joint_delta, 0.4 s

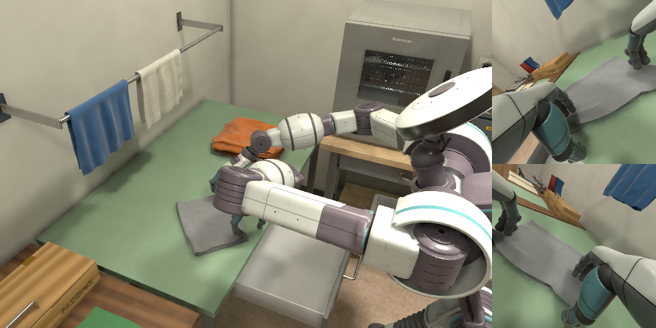R joints 88 56 -80 88 93 -35 -24, 803 -264 843, 10 10 -99, 68 71 15, 72, tips 21 11 153, 30 104 155, 6 104 155. L joints 115 1 -119 98 62 -99 149, 638 -111 840, 9 10 -99, -69 -71 -14, 72, tips 21 -12 153, 29 -104 154, 6 -105 155. Torso joints 470. Base. Camera 171 953 1938, 34 -75 -57, -91 -42 1

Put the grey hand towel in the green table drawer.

R514521500531475489547501t500499500i500500500m500501500 L522504505520507503488499t500500500i500500500m500500500 B500500500
